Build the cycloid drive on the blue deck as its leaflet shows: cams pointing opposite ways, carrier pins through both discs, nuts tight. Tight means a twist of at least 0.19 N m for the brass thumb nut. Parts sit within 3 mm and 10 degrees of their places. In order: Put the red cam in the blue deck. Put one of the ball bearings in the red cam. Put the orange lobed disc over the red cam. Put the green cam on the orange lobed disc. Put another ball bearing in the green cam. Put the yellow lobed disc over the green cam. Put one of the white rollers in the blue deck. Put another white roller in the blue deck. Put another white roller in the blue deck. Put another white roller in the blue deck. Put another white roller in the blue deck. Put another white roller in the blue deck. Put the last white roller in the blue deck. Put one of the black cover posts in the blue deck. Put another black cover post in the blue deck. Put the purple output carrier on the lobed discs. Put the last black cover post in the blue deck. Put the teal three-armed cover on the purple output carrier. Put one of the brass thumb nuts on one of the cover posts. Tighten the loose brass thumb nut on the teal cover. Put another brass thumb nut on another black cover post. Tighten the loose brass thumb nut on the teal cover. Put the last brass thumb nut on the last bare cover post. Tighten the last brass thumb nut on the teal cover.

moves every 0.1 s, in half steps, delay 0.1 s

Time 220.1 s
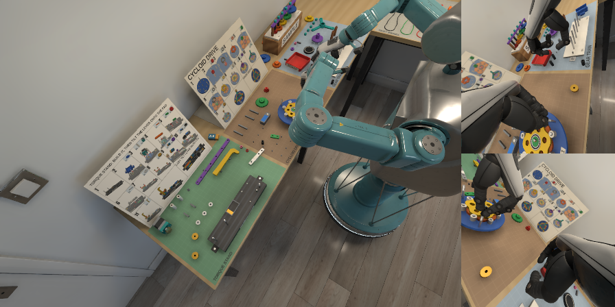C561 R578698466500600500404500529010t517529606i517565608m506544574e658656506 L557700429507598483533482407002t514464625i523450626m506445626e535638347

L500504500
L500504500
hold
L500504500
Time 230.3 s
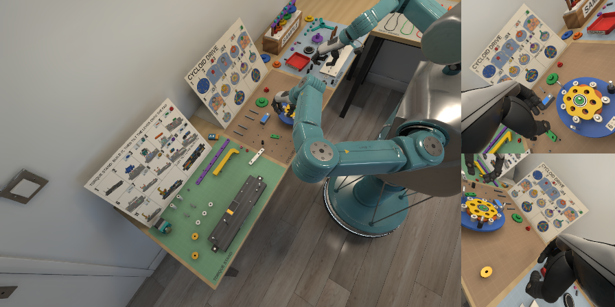C561 R578698466500600500404500529010t517529606i517565608m506544574e658656506 L525698402503600494581494441022t515472625i524435625m506434625e535640318

L424500434505456505500e509508452
L426504436505458505500e510508458
L431516443505464505500e507516467
L443532452505468503500e505518475
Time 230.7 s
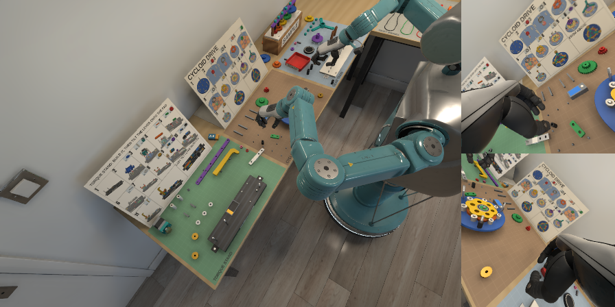C561 R578698466500600500404500529010t517529606i517565608m506544574e658657507 L509699389501600499594499467022t515472625i524435625m506434625e537643309

L463548469502480502500
L484556486502490502500
L495550497
L500534500500500500500
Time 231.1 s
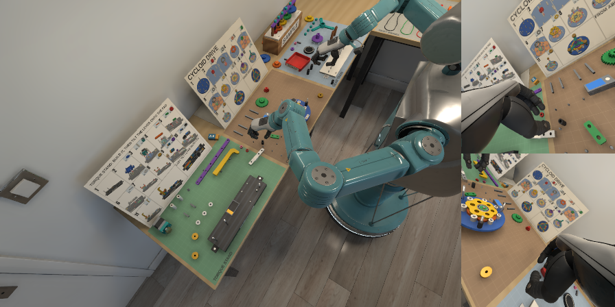C561 R578698467500600500404500529010t517529606i517565608m506544574e658657507 L504710385500600500597500477022t515472625i524435625m506434625e536647307

L502516500
hold
L500500500
hold
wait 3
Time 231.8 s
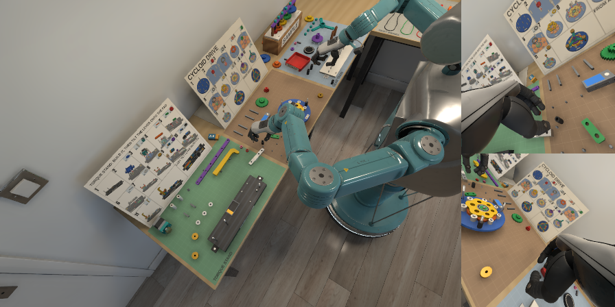C561 R578698466500600500404500529010t517529606i517565608m506544574e658657507 L504712385500600500597500477022t515472625i524435625m506434625e536648307

L501508504
L503518510
L504530514
L504538516
L504536512
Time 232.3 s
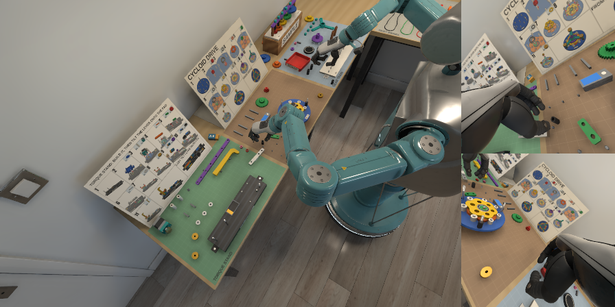C561 R578698466500600500404500529010t517529606i517565608m506544574e658657506 L505716387500600500597500477022t515472625i524435625m506434625e535650311

L501530506
L500524502
L500518500
L500510500
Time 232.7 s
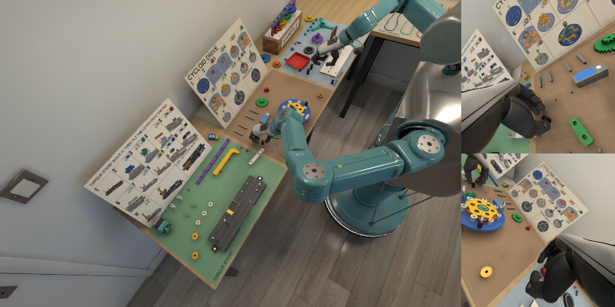C561 R578698466500600500404500529010t517529606i517565608m506544574e658657506 L505722389500600500597500477022t515472625i524435625m506434625e534653312

L500504500
hold
hold
Lt500494500i500505500m500505500
hold
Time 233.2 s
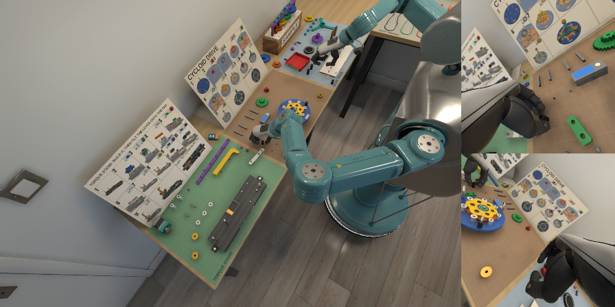C561 R578698466500600500404500529010t517529606i517565608m506544574e658657507 L505723389500600500597500477022t515472625i524435625m506435625e534653312

Lt500494500i500505500m500505500
Lt500495500i500506500m500505500
Lt500495500i500505500m500505500
Lt500495500i500506500m500505500
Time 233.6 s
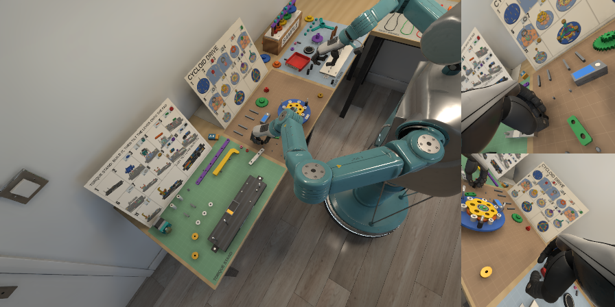C561 R578698466500600500404500529010t517529606i517565608m506544574e658657507 L505723389500600500597500477008t515464625i524442626m506441625e534653312

Lt500499500i500506500m500505500
Lt500496498i499502499m500501499
Lt501491497i499503498m500502498
Li499501498
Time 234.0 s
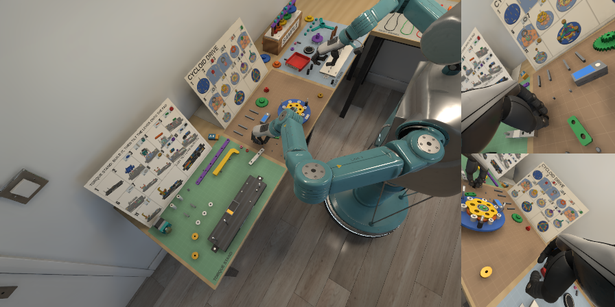C561 R578698466500600500404500529010t517529606i517565608m506544574e658657507 L505723389500600500597500477004t515464625i524445626m506444626e534653312

Li499504499m500504499
hold
Lm500504498
hold
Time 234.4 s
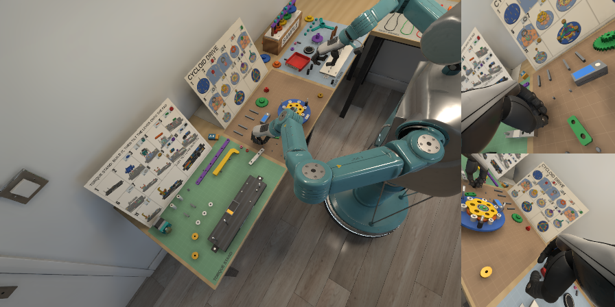C561 R578698466500600500404500529010t517529606i517565608m506544574e658657507 L505723389500600500597500477003t515462624i524444626m506444626e534653312

hold
L500488500
L500474500e502482500
L500452500
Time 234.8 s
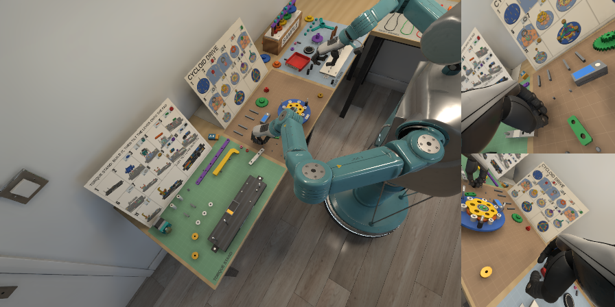C561 R578698466500600500404500529010t517529606i517565608m506544574e658656507 L505722389500600500597500477003t515462624i524444626m506444625e534652312

L500438500
L500430502
L503428506498500500500
L511428519
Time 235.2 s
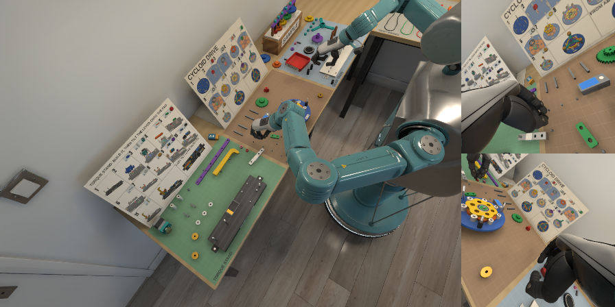C561 R578698466500600500404500529010t517529606i517565608m506544574e658656506 L505709389500600500597500477003t515462624i524444626m506444625e536646310

L521434535e498462531
L533452558e494464555
L543470577e491472580
L549486590e491482592
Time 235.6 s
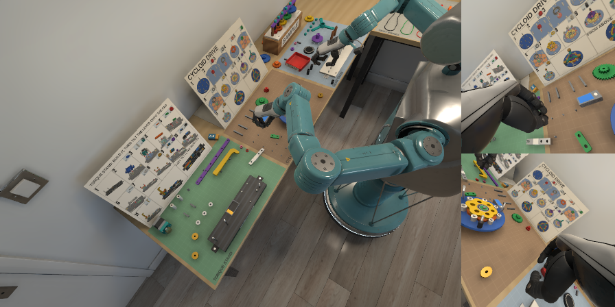C561 R578698466500600500404500529010t517529606i517565608m506544574e658656506 L511697398500600500597500477003t515462624i524444626m506444625e535639321

L552496594e496486602
L554502593e502490599
L551500590e510490600
L548502582
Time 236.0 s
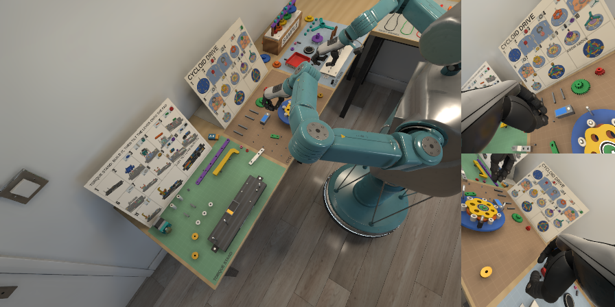C561 R578698467500600500404500529010t517529606i517565608m506544574e658657507 L522696417500600499597500477003t515462624i524444626m506444625e535637342

L541506573
L527514549
L514518524
L505512505
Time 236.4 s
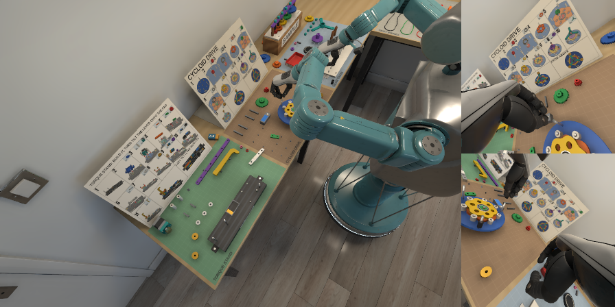C561 R578698467500600500404500529010t517529606i517565608m506544574e658656506 L529698430500600499597500477003t515462624i524444626m506444625e537638354

Li499505498m500503499
hold
hold
hold
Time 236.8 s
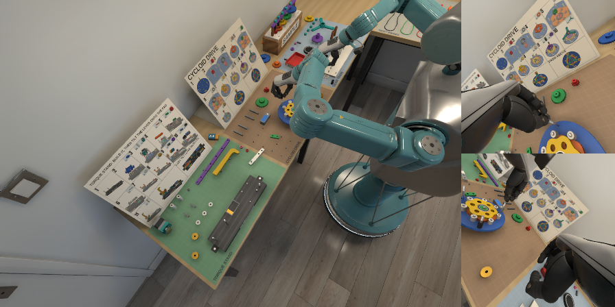C561 R578698466500600500404500529010t517529606i517565608m506544574e658656506 L529699430500600500597500477003t515462624i524445626m506444625e537638354

hold
hold
L502500500503498504500
L506500497505498507500
L508502497507500507500
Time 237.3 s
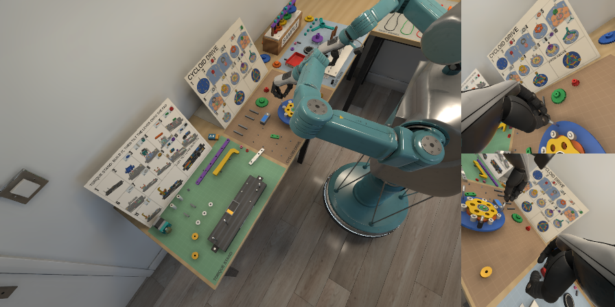C561 R578698467500600500404500529010t517529606i517565608m506544574e658656506 L530699430498600501597502477003t515462624i524445626m506443625e537638354

L504506497
L500508500
L500506500
L500504500
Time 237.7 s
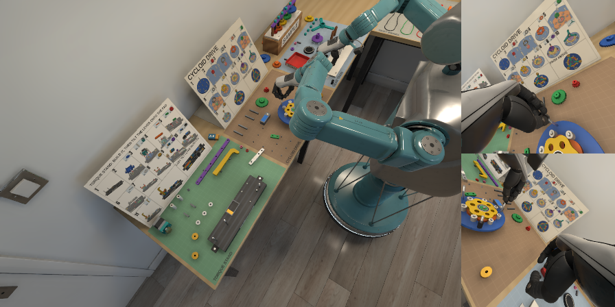C561 R578698467500600500404500529010t517529606i517565608m506544574e658656506 L530700430496600503597505477003t515462624i524445626m506443625e537639353

L500504500
L500504500
hold
L500504500
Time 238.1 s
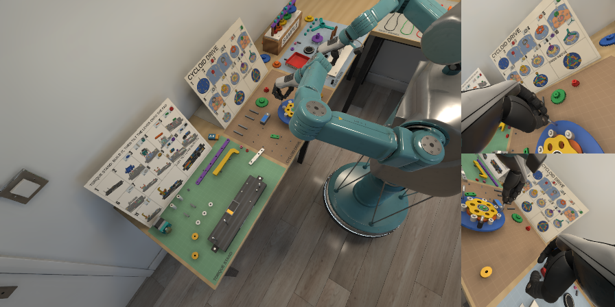C561 R578698467500600500404500529010t517529606i517565608m506544574e658656506 L530701430496600503597505477003t515462624i524445626m506443625e537640353

L500508500
L500512500
L500512500e500500502
L500510500
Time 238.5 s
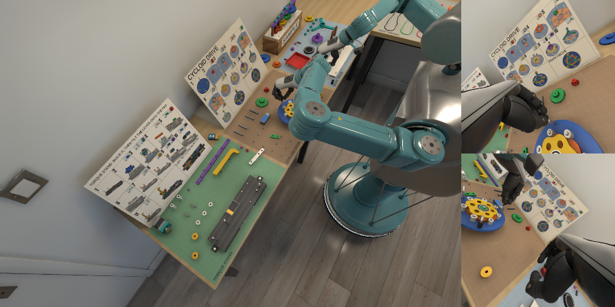C561 R578698466500600500404500529010t517529606i517565608m506544574e658657506 L530702430496600503597505477003t515462624i524445626m506443625e537640353

L500510500
L500510500
L500512500
L500512500
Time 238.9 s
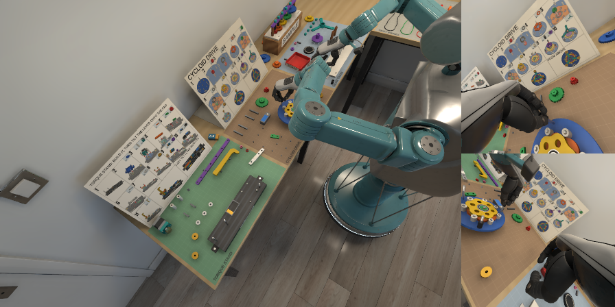C561 R578698466500600500404500529010t517529606i517565608m506544574e658657507 L530704430496600503597505477003t515462624i524445626m506444625e536641354

L500512500
L500510500
L500510500
L500510500
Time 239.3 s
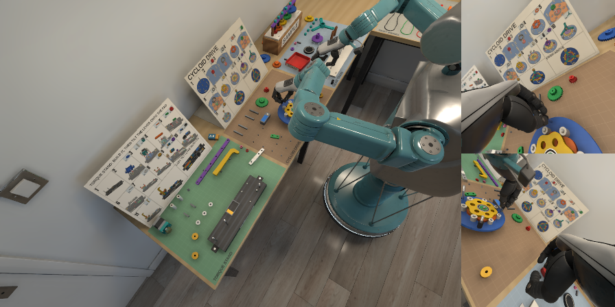C561 R578698466500600500404500529010t517529606i517565608m506544574e658657507 L530707430496600503597505477003t515462624i524445626m506443625e536642354

L500512500
L500512500
L500512500
L500510500
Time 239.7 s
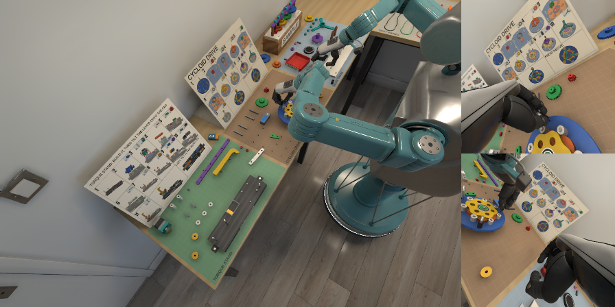C561 R578698466500600500404500529010t517529606i517565608m506544574e658657507 L530709430496600503597505477003t515462624i524445626m506443625e536644354

L500510500
L500508500
hold
hold
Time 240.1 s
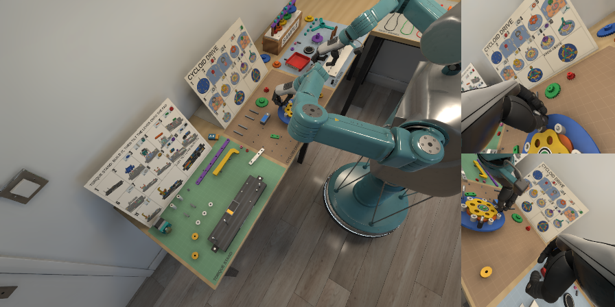C561 R578698466500600500404500529010t517529606i517565608m506544574e658657507 L530711430496600503597505477003t515462624i524445626m506443625e536645355

hold
Lt501497499i499503499m500502499
Lt500499500i500501500m500501500
Lt500501500i500499500m500499500
Lt500501500i500498500m500498500
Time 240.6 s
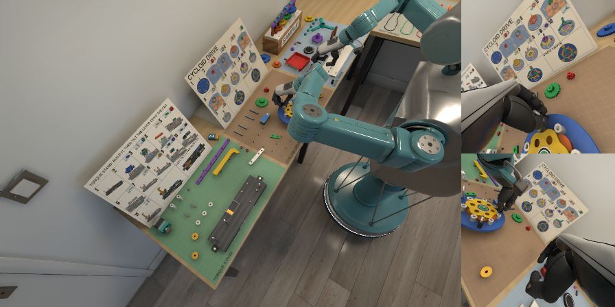C561 R578698466500600500404500529010t517529606i517565608m506544574e658657507 L530711430496600503597505477005t515464625i524444626m507443626e536645355

Lt500502500i500497500m500497500
Lt500503500i500497500m500497500
Lt500505500i500495500m500495500
Lm500497500
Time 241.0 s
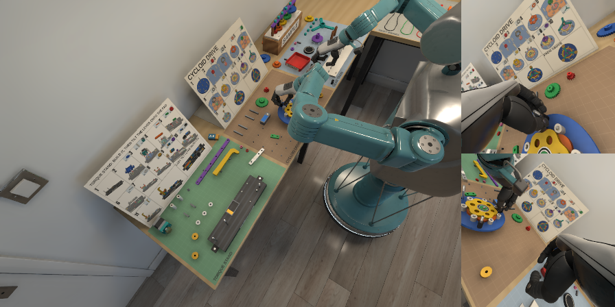C561 R578698466500600500404500529010t517529606i517565608m506544574e658657507 L530711430496600503597505477012t515467625i524440626m507439626e536645355

Lt500502500
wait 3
Rt501500502i500501502m500500501
Rt501494508i499509510m499501509
Rt501481517i499523517m498514535
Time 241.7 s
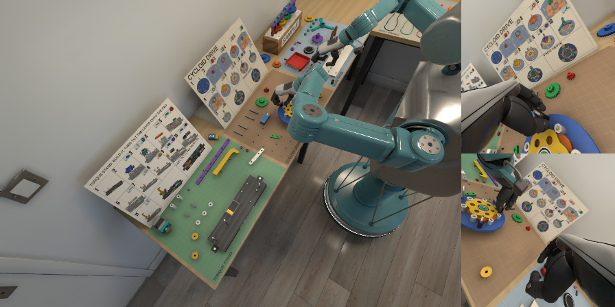C561 R578698466500600500404500529013t518528609i517568612m506543577e658657507 L530711430496600503597505477016t515469625i524437626m507437626e536645355

Rt499468516i502533514m499537547
Rt498469509i506529505m499558538
Rt498477501i505513500m500543518
Rt498489498i505506499m502526502
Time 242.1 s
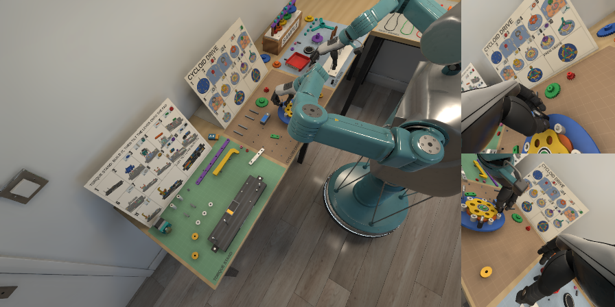C561 R578698466500600500404500529090t516493625i521603625m504594626e658657507 L530711430496600503597505477016t515469625i524437626m507437626e536645355

Rm502512499
hold
Rt500499500
hold
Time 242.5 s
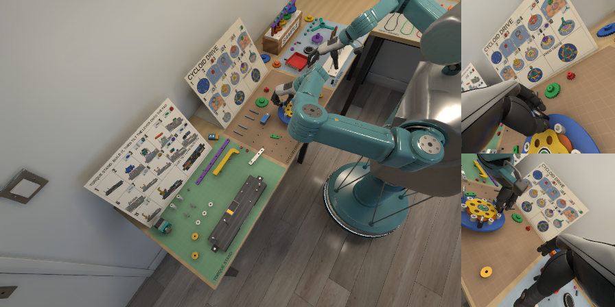C561 R578698466500600500404500529096t515488623i524604625m506606625e658657507 L530711430496600503597505477016t515469625i524437626m507437626e536645355

R501500506t500505501i500495500m500494500 L500496500
R503500518t500511501i500489500m500488500 L500486500
R508500539t500513501m500488500 L500468498
R511500565t500512501i500494499m500488500 L497452496e505466489
R515500587i500493499m500488500 L490446483498510500500
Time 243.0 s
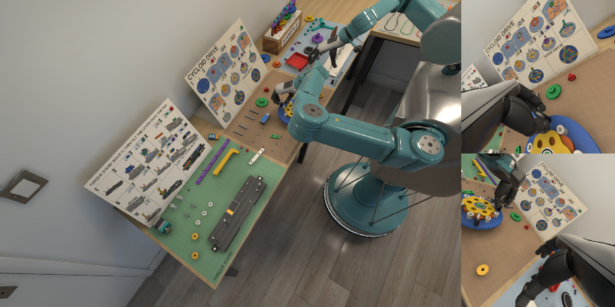C561 R579698472500600500404500529080t515498624i523592626m506594625e664657508 L530707430496600504597505477016t515469625i524437626m507437626e536641353

R517500601i500489500m500488500 L477450465498522500500
R517500607t499502498i500489500m500488500 L461462443498532498500
R517500607t500507499i500488500m500488500 L452474430496540499500
R517500607t500509500i500488500m500489500 L448482423496546499500
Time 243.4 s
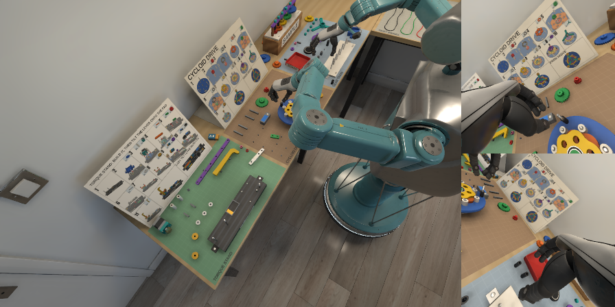C561 R582698493500600500404500529060t515505625i523581626m506579625e677658508 L524697421497600503592504461016t515469625i524437626m507437626e534638335

R518500609t500510500i500495500m500495500 L446486421495548497500e505512378
R518500609t500511500i500495500m500496500e524496499 L449486425497546496500e515514391
R520500608t500510500e516494498 L454488432498542498500e513514411
R520500608t500501500m500497500 L464490447498532498500
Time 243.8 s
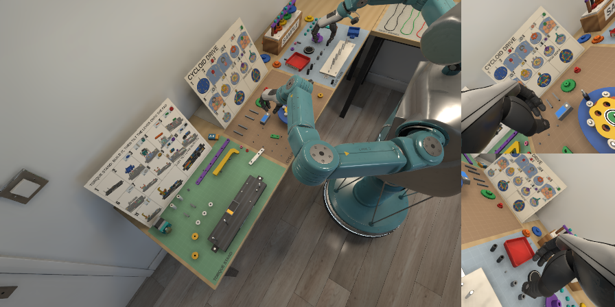C561 R586698516500600500404500528039t515518625i523572626m506571625e682658508 L514694405499600501574501432016t515469625i524437626m507437626e536641312

R519502606500498500500t500504499i500495499m500496499 L475494465498522498500
R515504607t500504500i500499500m500501500 L485498482500512500500
R515506603t500505499i500499499m500499499 L495500493500504500500
R515514589t500501500i500502500m500502500
